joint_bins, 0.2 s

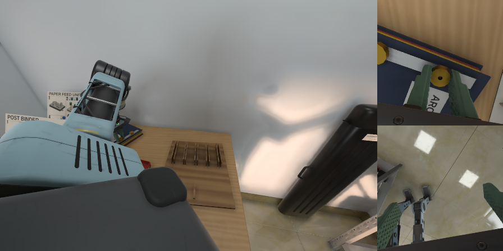R joints 0 131 32 99 125 -83 28, 471 -372 308, 0 0 -100, 0 -100 0, 110. L joints -22 123 -68 69 37 51 22, 154 801 59, 0 0 -100, -83 -56 0, 23. Torso joints 409. Base. Head 56 33. Camera 162 74 536, 47 70 -54, 83 -56 0

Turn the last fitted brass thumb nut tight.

128 128 128 128 128 128 128 255 142 127 128 131 113 120 55 1 128 128 128 128 128 128
